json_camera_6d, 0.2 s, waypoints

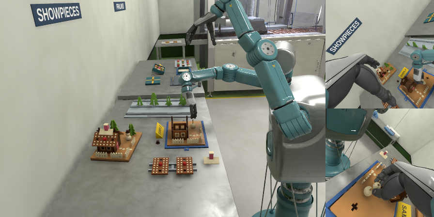R 173 40 1464, 11 91 40, 7 40 -92, 16, tips 15 30 124, 24 61 126, 6 61 125. L 181 -309 1180, 0 91 41, 95 13 -29, 96, tips 15 12 123, 21 -106 124, 4 -106 125. Base. Camera 711, -6 -92 -39
{"right": {"position": [0.173, 0.040, 1.464], "rotation": [0.991, -0.129, 0.016, 0.066, 0.398, -0.915], "gripper": 0.016, "thumb": [0.015, 0.030, 0.124], "index": [0.024, 0.061, 0.126], "middle": [0.006, 0.061, 0.125]}, "left": {"position": [0.181, -0.309, 1.180], "rotation": [0.313, -0.386, 0.868, 0.950, 0.127, -0.286], "gripper": 0.096, "thumb": [0.015, 0.012, 0.123], "index": [0.021, -0.106, 0.124], "middle": [0.004, -0.106, 0.125]}, "base": [0.000, 0.000, 0.000]}

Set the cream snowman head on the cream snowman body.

{"right": {"position": [0.172, 0.045, 1.463], "rotation": [0.990, -0.135, 0.037, 0.088, 0.398, -0.913], "gripper": 0.001, "thumb": [0.017, 0.040, 0.121], "index": [0.023, 0.054, 0.123], "middle": [0.006, 0.060, 0.125]}, "left": {"position": [0.180, -0.309, 1.181], "rotation": [0.313, -0.387, 0.867, 0.950, 0.126, -0.286], "gripper": 0.096, "thumb": [0.015, 0.012, 0.123], "index": [0.021, -0.106, 0.124], "middle": [0.004, -0.106, 0.125]}, "base": [0.000, 0.000, 0.000]}
